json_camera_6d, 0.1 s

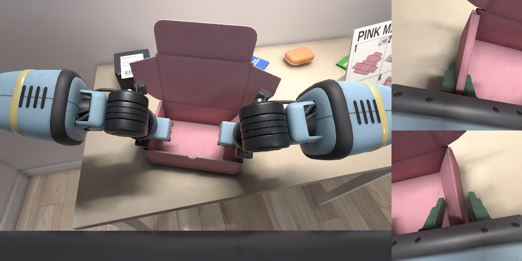R 107 29 506, 0 16 99, 99 14 -3, 46. L -108 11 541, 6 18 98, 99 13 -9, 9. Base. Head 0 56. Camera 1275, 0 -56 -83
{"right": {"position": [0.107, 0.029, 0.506], "rotation": [0.139, -0.978, 0.159, 0.990, 0.136, -0.027], "gripper": 0.046}, "left": {"position": [-0.108, 0.011, 0.541], "rotation": [0.139, -0.975, 0.175, 0.988, 0.126, -0.085], "gripper": 0.009}, "base": [0.000, 0.000, 0.000], "head": [-0.001, 0.976]}

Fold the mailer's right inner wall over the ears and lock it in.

{"right": {"position": [0.114, 0.034, 0.514], "rotation": [0.133, -0.978, 0.160, 0.989, 0.121, -0.081], "gripper": 0.046}, "left": {"position": [-0.110, 0.020, 0.558], "rotation": [0.140, -0.977, 0.162, 0.988, 0.127, -0.086], "gripper": 0.008}, "base": [0.000, 0.000, 0.000], "head": [0.001, 0.977]}
